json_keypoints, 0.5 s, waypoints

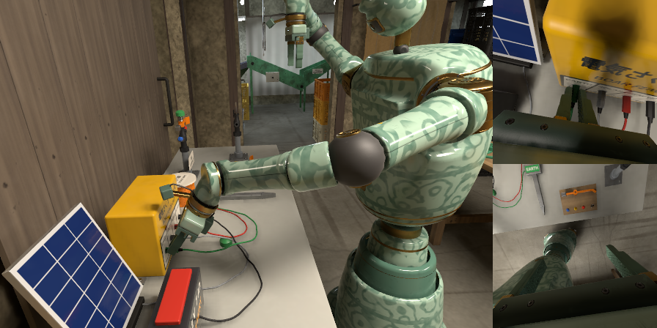R 307 -272 433, 0 0 -100, 0 -100 0, 110. L 708 209 60, 56 -4 -83, -8 -100 0, 13. Base. Camera 571 813 499, -7 -93 -37, -100 9 -4
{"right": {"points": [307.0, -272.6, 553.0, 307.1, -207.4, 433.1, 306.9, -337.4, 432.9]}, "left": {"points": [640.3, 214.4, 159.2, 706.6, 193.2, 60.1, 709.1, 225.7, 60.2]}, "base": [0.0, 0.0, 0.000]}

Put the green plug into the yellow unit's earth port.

{"right": {"points": [308.3, -272.7, 552.7, 308.4, -207.5, 432.8, 308.2, -337.5, 432.6]}, "left": {"points": [637.3, 214.6, 157.0, 704.2, 182.3, 59.0, 708.5, 235.7, 59.0]}, "base": [0.4, 0.0, 0.000]}
